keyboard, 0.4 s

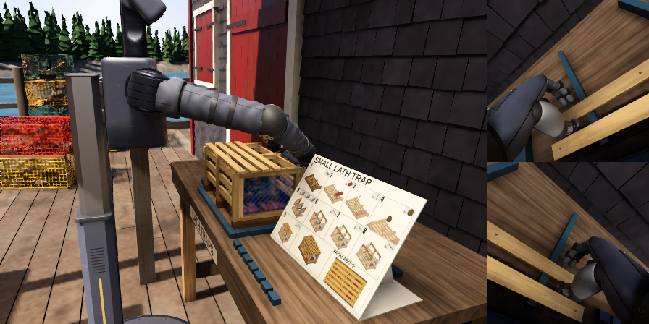R 304 501 1255, -5 100 -2, 94 5 34, 33, tips 15 23 124, 23 71 125, 6 71 125, -10 40 66, -21 39 60. L 211 501 1514, -5 100 -2, -94 -5 -34, 33, tips 15 -23 124, 24 -71 125, 6 -71 125, -10 -40 66, -21 -39 60. Base. Camera 545, 0 27 96, 100 -2 0

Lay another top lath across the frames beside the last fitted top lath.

R> f12 L> f11 x1
